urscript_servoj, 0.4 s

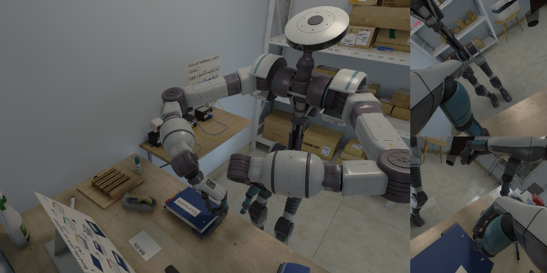R joints 84 39 -89 96 111 -64 -65, 596 -36 106, 0 -1 -100, -38 93 -1, 12, tips 21 43 152, 34 75 155, 8 75 154. L joints 97 36 -101 106 -59 91 69, 477 86 159, -1 0 -100, 100 3 -1, 119, tips 21 38 137, 30 -152 137, 6 -153 139. Torso joints 559. Base. Camera 1176 430 916, -63 -57 -52, -67 74 1
servoj([1.4674, 0.6783, -1.5459, 1.6674, 1.9305, -1.1229, -1.1270]) # right
rq_move(228) # right
set_thumb([0.021, 0.043, 0.152]) # right
set_index([0.034, 0.075, 0.155]) # right
set_middle([0.008, 0.075, 0.154]) # right
servoj([1.6990, 0.6266, -1.7695, 1.8506, -1.0325, 1.5913, 1.2077]) # left
rq_move(0) # left
set_thumb([0.021, 0.038, 0.137]) # left
set_index([0.030, -0.152, 0.137]) # left
set_middle([0.006, -0.153, 0.139]) # left
set_torso([0.559])
set_base([0.000, 0.000, 0.0000])

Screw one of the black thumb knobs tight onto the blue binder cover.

servoj([1.4628, 0.6756, -1.5492, 1.6622, 1.9271, -1.1199, -1.1324]) # right
rq_move(255) # right
set_thumb([0.027, 0.068, 0.142]) # right
set_index([0.030, 0.056, 0.147]) # right
set_middle([0.008, 0.065, 0.149]) # right
servoj([1.7004, 0.6275, -1.7685, 1.8512, -1.0323, 1.5915, 1.2074]) # left
set_thumb([0.022, 0.037, 0.136]) # left
set_index([0.030, -0.153, 0.138]) # left
set_middle([0.005, -0.154, 0.139]) # left
set_base([0.000, 0.000, 0.0002])
